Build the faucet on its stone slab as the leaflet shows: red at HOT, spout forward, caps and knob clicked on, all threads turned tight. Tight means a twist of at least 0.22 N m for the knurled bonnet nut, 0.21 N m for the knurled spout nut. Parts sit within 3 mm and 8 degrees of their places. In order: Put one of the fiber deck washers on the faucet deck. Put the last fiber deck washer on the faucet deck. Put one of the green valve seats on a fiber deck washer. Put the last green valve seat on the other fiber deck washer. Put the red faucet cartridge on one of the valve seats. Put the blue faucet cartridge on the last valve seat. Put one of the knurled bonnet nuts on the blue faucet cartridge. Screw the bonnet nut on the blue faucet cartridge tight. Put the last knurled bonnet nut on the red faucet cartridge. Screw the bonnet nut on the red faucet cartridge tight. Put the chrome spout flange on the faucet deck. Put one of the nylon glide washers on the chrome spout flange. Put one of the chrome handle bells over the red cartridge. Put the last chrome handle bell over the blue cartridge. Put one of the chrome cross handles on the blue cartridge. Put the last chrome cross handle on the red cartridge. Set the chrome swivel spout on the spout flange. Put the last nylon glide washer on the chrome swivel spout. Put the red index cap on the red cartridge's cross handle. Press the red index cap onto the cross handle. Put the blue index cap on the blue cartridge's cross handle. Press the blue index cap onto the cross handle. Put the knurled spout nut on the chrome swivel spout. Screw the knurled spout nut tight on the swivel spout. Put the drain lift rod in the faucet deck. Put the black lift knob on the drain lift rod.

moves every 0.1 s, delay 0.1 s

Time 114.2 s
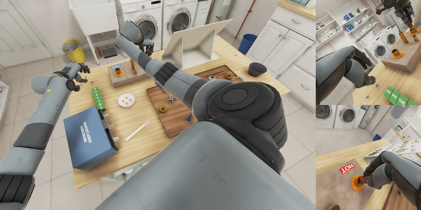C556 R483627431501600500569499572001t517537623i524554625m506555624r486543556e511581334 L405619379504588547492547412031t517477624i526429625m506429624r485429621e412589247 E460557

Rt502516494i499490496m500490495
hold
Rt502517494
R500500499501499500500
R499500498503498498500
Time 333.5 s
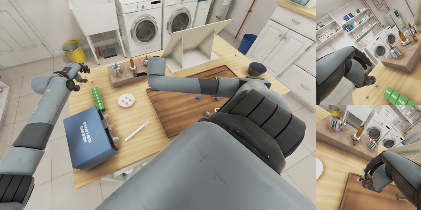C556 R492633379500600499488501599024t516526623i525565624m506568624r486543556e580584322 L405619379505588547491547412031t517477624i526429625m506429624r485429621e412589247 E460557

R467488517501481501500
R466487518501481501500
R467488518500481501500
R467488518500481501500
R466488518500481500500
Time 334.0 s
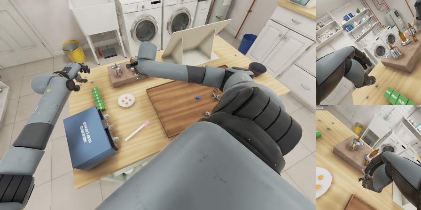C556 R472626390500600499450501587024t516526623i525565624m506568624r486543556e566581333 L405619379505588547491547412031t517477624i526429625m506429624r485429621e412589247 E460557

R466488518500482500500
R466488518500481501500
R467488518501481501500
R467488518501481501500
R467489518500481501500
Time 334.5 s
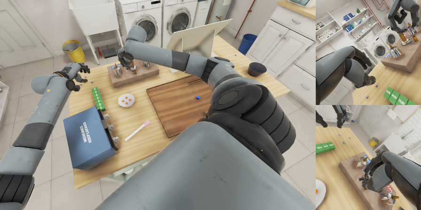C556 R456620400501600499425501566024t516526623i525565624m506568624r486543556e552578339 L405619379505588547491547412031t517477624i526429625m506429624r485429621e412589247 E460557

R466489518500482501500
R467491518500482500500
R470496516500483500500
R481508509501490501500
R494519503501496501500
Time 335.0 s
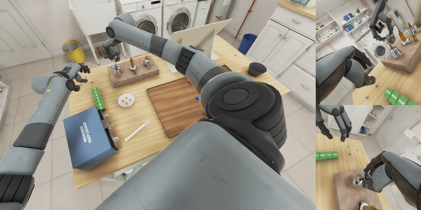C556 R438616409501600498407501537024t516526623i525565624m506568624r486543556e527570343 L405619379505588547491547412031t517477624i526429625m506429624r485429621e412589247 E460557

R501515500t504525492m500488495
R502505500t503518495i500493498m500491497
Rt503520494i499492498m500490497
Rt503523493i499490497m500489496
Rt503525492i499489497m500488496
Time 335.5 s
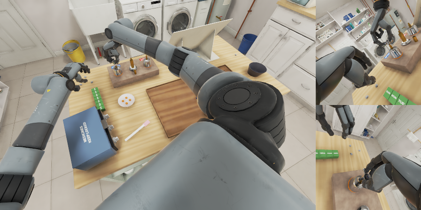C556 R436622410500600499406500534024t517526623i525565624m506568624r486543556e524571342 L405619379505588547491547412031t517477624i526429625m506429624r485429621e412589247 E460557

R500501502500497499500m500488495
R501502503499495498500
R500503502499496499500
R499503500499497500500
R500504500
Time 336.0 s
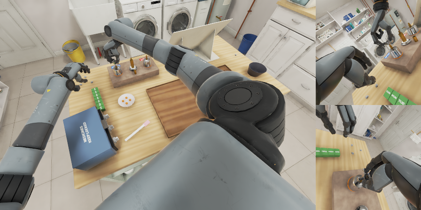C556 R437623411501600498404502528024t517527623i525565625m506568624r486543556e520569342 L405619379505588547491547412031t517477624i526429625m506429624r485429621e412589247 E460557

R500503500
R500502500
hold
hold
R500502499501501500500
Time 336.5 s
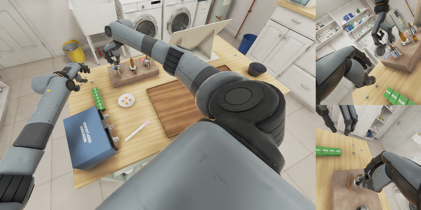C556 R437624411501600497404502528024t517527623i525565625m506568624r486543556e519569342 L405619379505588547491547412031t517477624i526429625m506429624r485429621e412589247 E460557

R500505499501502501500
R500506499
R500504500
R500502500
hold
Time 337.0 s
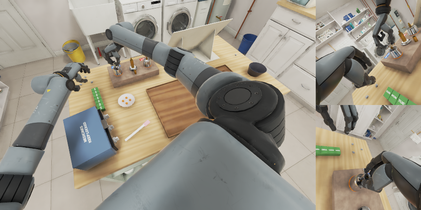C556 R436627411500600498404501529024t517527623i525565625m506568624r486543556e520571342 L405619379505588547491547412031t517477624i526429625m506429624r485429621e412589247 E460557

hold
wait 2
R500505500501501500500
R500509500502501500500t501519495i499491498m500491497
R500507500t500507498i500497499m500497499
Rt500499500i500501500m500501500
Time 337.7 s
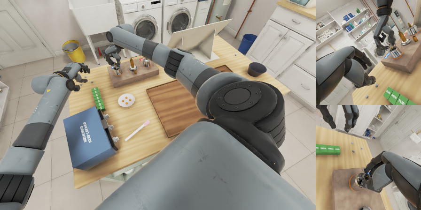C556 R436629411500600500405500530024t517526623i525565625m506568624r486543556e520572341 L405619379505588547491547412031t517477624i526429625m506429624r485429621e412589247 E460557

Rt500499500m500501500
Rt500499500i500502500m500502500
Rt500498500i500503500m500502500
Rt500495500i501507500m500505500r500499502
Ri501507500m500505500r500499505
Ri500504500m500503500r500497506
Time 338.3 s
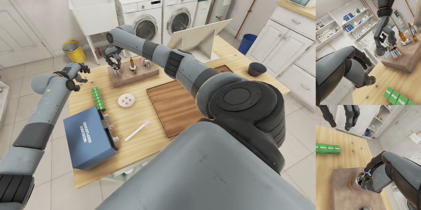C556 R437629411500600500405500530035t517521624i526571625m506573625r487542557e520572341 L405619379505588547491547412031t517477624i526429625m506429624r485429621e412589247 E460557

Rt500499500m500499500r500498506
Rr500499505
Rm500499500r500500504
R500497500t500501500
R500485500
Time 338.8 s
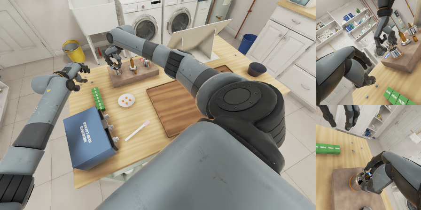C556 R437629411500600500405500530038t517519624i526574625m506573625r487540565e520572341 L405619379505588547491547412031t517477624i526429625m506429624r485429621e412589247 E460557

R502472499r500500501e511490506
R513469495500497500500i500499500e523492508
R525476492500493500500m500499500e533496507
R538491489500489500500
R547503487500486500500
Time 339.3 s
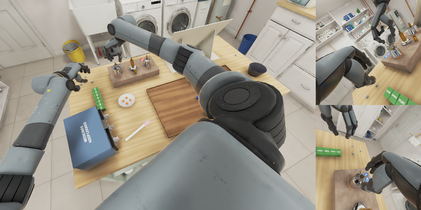C556 R443617409500600501403500523037t517520624i526573625m506573625r487540567e535570344 L405619379505588547491547412031t517477624i526429625m506429624r485429621e412589247 E460557

R551510485499485500500
R551510484499485500500
R551510484499485499500
R550510485499485499500
R550510485499484500500
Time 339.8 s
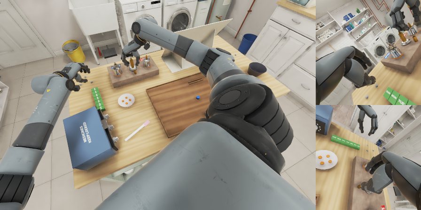C556 R470621401500600501400501496036t517520624i526573625m506573624r487540567e558572340 L405619379505588547491547412031t517477624i526429625m506429624r485429621e412589247 E460557

R550510485499485500500
R551511485499485500500e532492489
R551510485499485500500
R550510485500485499500
R550510485500485499500
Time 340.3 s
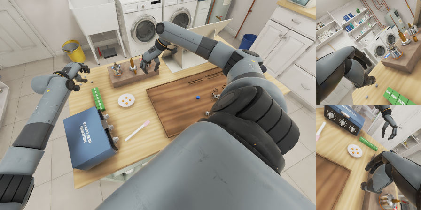C556 R497627393500600501405500469036t517520624i526573625m506573624r487540567e575568334 L405619379505588547491547412031t517477624i526429625m506429624r485429621e412589247 E460557

R550510485499485500500
R550510485499485500500
R551511485499485499500
R551511485499485499500
R550510485499485500500e516488489
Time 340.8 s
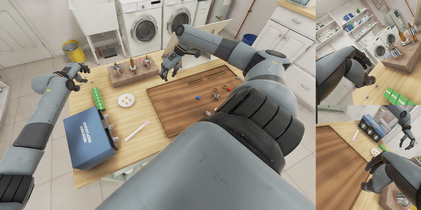C556 R524632384500600501417500444036t517520624i526573625m506573624r487540567e587564326 L405619379505588547491547412031t517477624i526429625m506429624r485429621e412589247 E460557

R550510485500485500500
R550510485500485499500
R551510485499485499500
R550510486499485500500
R550510485500486500500
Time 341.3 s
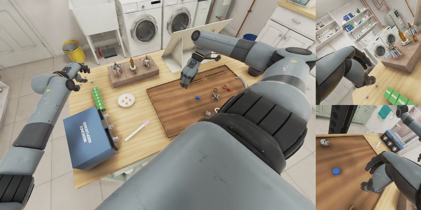C556 R551637376500600500436500423036t517520624i526573625m506573624r487540567e594558321 L405619379505588547491547412031t517477624i526429625m506429624r485429621e412589247 E460557

R550510485500486499500e509487491
R550510485500485499500e507487493
R549510485500485499500
R547509486500486499500
R539507489500488499500
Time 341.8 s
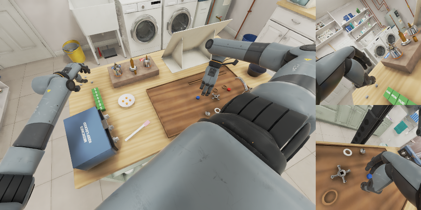C556 R576642369500600501457500410036t517520624i526573625m506573624r487540567e598553317 L405620379505588547491547412031t517477624i526429625m506429624r485429621e412589247 E460557

R530506491500491500500
R516503495
hold
R499500500500500499500
hold
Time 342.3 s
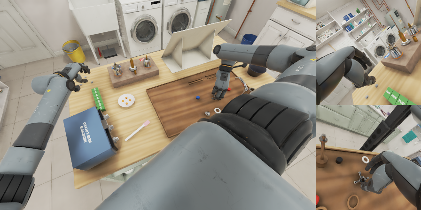C556 R589645365499600501469500405036t517520624i526573625m506573624r487540567e599552314 L405619379505588547491547412031t517477624i526429625m506429624r485429621e412589247 E460557

R500501500
R501511500
R501521501
R501517501
hold
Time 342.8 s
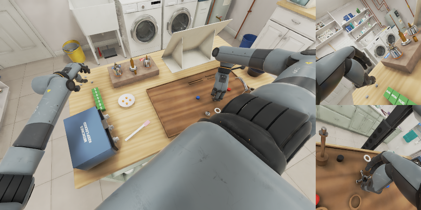C556 R589649365500600500469500405036t517520624i526573625m506573624r487540567e599557315 L405619379505588547491547412031t517477624i526429625m506429624r485429621e412589247 E460557

hold
hold
Rt500503500i500497500m500497500
Rt500508500i499492500m500492500
Rt500512500i499488500m500488500
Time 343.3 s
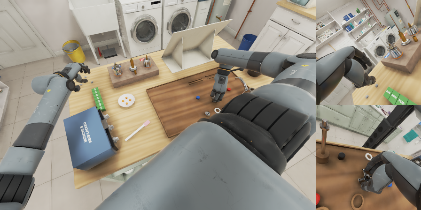C556 R589651365500600500469500405034t517521624i526571625m506571625r487540567e599558315 L405620379505588547491547412031t517477624i526429625m506429624r485429621e412589247 E460557

Rt500511500i499489500m500489500
Rt500508498i500497499m500498498r500500499
Rt502519494i500494497m500495496r500500497
Rt503528490i499491496m500491494
Rt503525491i499489496m500489495r500500497
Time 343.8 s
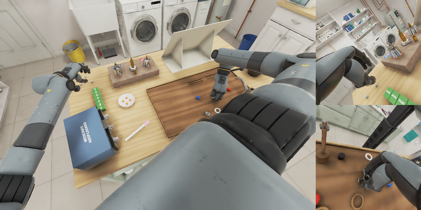C556 R589651365500600500469500405025t517526624i525567625m506568625r487540565e599558315 L405620379505588547491547412031t517477624i526429625m506429624r485429621e412589247 E460557

Rt502525492i499486496m500485495r500500497
Ri499485496r500500497
Rt502525492i499486496r500500497
R500498500
R499491500t503526491r500500497
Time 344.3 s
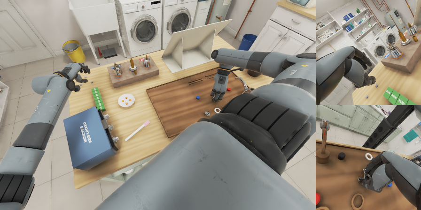C556 R589651365500600500469500405024t517526623i525566625m506567625r487540561e599558315 L405620379505588547491547412031t517477624i526429625m506429624r485429621e412589247 E460557

R497483501500501500500
R485478504499506500500
R470477509499512500500r500501499e497488505
R460482514500516500500
R455486517500517500500
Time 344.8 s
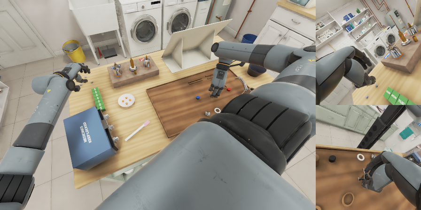C556 R582642367500600500461500408024t517526623i525566625m506567625r487540558e598552316 L405619379505588547491547412031t517477624i526429625m506429624r485429621e412589247 E460557

R454488517500518500500r500501499
R454488516500518501500
R454488516500518501500
R454488517500519501500
R454488518500519500500e491505509
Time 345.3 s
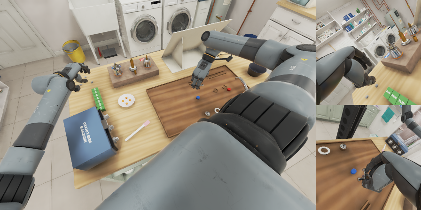C556 R555635377501600500430500429024t517526623i525566625m506567625r487542557e594557321 L405620379505588547491547412031t517477624i526429625m506429624r485429621e412589247 E460557

R454489519500518500500e489504511
R456488521501518501500
R457488522501518501500
R459488524501518501500
R460488527501519501500
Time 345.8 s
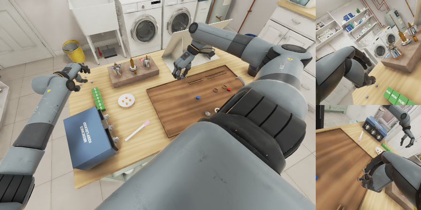C556 R533629387501600500411500453024t517526623i525566625m506567625r487542557e589559325 L405620379505588547491547412031t517477624i526429625m506429624r485429621e412589247 E460557

R461488529500519500500
R462489530500518500500
R463489532501518500500
R464489534501519500500
R464488534501518500500
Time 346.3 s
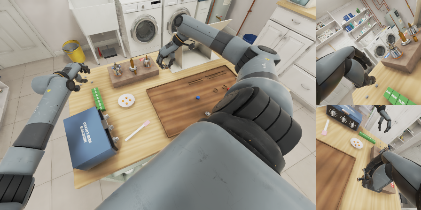C556 R510623405501600499401501490024t517526623i525566625m506567625r487542557e573566335 L405619379505588547491547412031t517477624i526429625m506429624r485429621e412589247 E460557

R464488533501518500500
R464489534502519500500e467498516
R465490535502519500500
R466493533501518500500
R469499529501516500500
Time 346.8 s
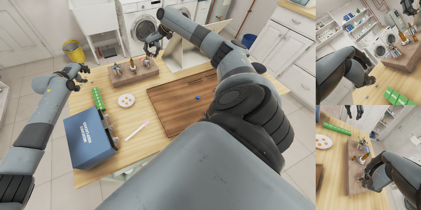C556 R490616424500600499403501524024t517526623i525566625m506567625r487542557e553565344 L405619379504588547491547412031t517477624i526429625m506429624r485429621e412589247 E460557

R481510518502510500500
R494519507
R502516501
hold
hold
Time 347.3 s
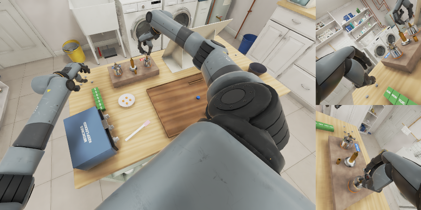C556 R483622430500600500407500536024t517526623i525566625m506567625r487542557e546567344 L405619379505588547491547412031t517477624i526429625m506429624r485429621e412589247 E460557

hold
R499500500500497500500
R499501501501495500500
R500503501
R501504500500499500500
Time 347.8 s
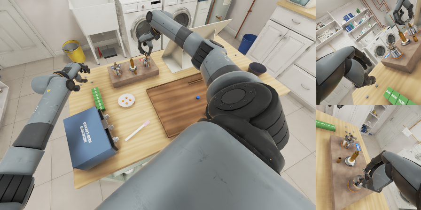C556 R483622430500600501405500532024t517526623i525566625m506567625r487542557e544567345 L405619379505588547491547412031t517477624i526429625m506429624r485429621e412589247 E460557

R501504500
R500504500
hold
R500504500
hold
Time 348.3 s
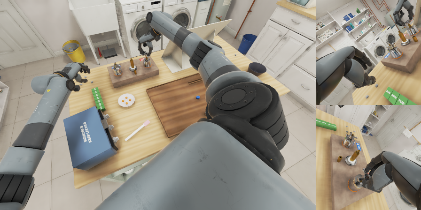C556 R483623431500600501405500531024t517526623i525566625m506567625r487542557e543567345 L405619379505588547491547412031t517477624i526429625m506429624r485429621e412589247 E460557

hold
R500500500
R500497500
R500497500
hold
R500498499
